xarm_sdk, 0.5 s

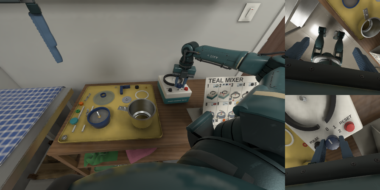R 386 -523 924, 0 0 -100, -76 -65 0, 32. L 351 33 1225, 0 0 -100, 0 -100 0, 110. Base. Head -35 42. Camera 98 -48 1300, 61 -43 -67, -57 -82 0
right.set_servo_cartesian([386.3, -522.9, 923.8, -179.9, -0.2, -49.3])
right.set_gripper_position(250)
left.set_servo_cartesian([350.9, 33.4, 1225.4, 180.0, 0.0, 0.1])
left.set_gripper_position(850)
base.move(0.0, 0.0, 0.0)
head.move(-34.9, 42.0)

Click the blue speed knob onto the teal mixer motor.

right.set_servo_cartesian([386.6, -523.1, 912.3, -179.9, -0.2, -48.8])
right.set_gripper_position(184)
left.set_servo_cartesian([351.0, 33.4, 1225.4, 180.0, 0.0, 0.1])
base.move(0.1, 0.2, 0.0)
